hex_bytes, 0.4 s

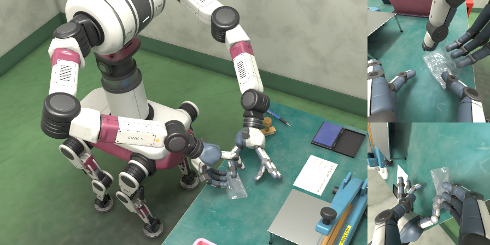R 3 1195 1009, 64 77 2, -77 64 -2, 55, tips 0 -37 145, 23 35 147, 0 35 147, -23 35 146. L 47 1238 1032, -22 59 -78, -94 9 34, 53, tips 0 36 145, 23 -98 133, 0 -35 147, -23 -102 130. Camera 1268, -8 69 72, 99 12 0

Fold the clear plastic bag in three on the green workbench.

7F27F280C7FF7F67F491580080080080080080080080080080080080080080080080080080093A800800800800800800800800800800800800
